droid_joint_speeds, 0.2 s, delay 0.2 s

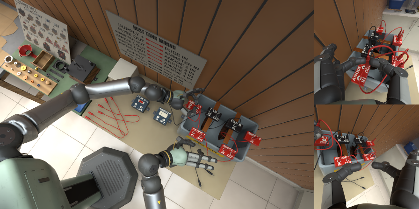R joints 59 32 -72 116 22 -94 108, 666 -113 1161, 88 -19 -44, 11 -81 57, 22, tips 0 -21 129, 23 101 131, 0 19 131, -23 95 135. L joints 47 25 -38 80 -36 -19 136, 788 50 1087, 71 -59 -39, -66 -75 -8, 5, tips 0 15 129, 23 -78 145, 0 -8 132, -23 -78 145. Torso joints 821. Base. Camera 506 -62 1969, 13 23 -96, 87 -50 -1

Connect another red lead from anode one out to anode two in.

[0.00, 0.00, 0.00, 0.00, 0.00, 0.00, 0.00, 0.83, 0.000, 0.000, 0.000, 0.000, 0.000, 0.000, 0.000, 0.000, 0.000, 0.000, 0.000, 0.000, 0.02, -0.02, 0.01, -0.05, -0.01, 0.01, 0.02, 1.00, 0.000, 0.007, 0.005, 0.000, 0.000, 0.000, 0.000, -0.008, 0.005, 0.000, 0.000, 0.000, 0.000, 0.000, 0.000, 0.00]
